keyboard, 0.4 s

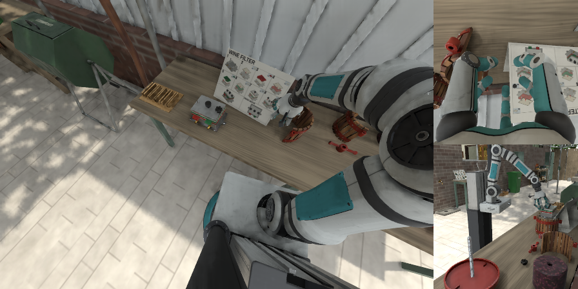R 319 578 450, 6 95 32, -11 -31 94, 56, tips 0 -36 147, 35 -11 147, 21 29 147, -21 29 147, -34 -12 147. Base. Camera 778, 0 90 43, 100 0 0

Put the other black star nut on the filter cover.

> d88 s27 k2 q4 l5
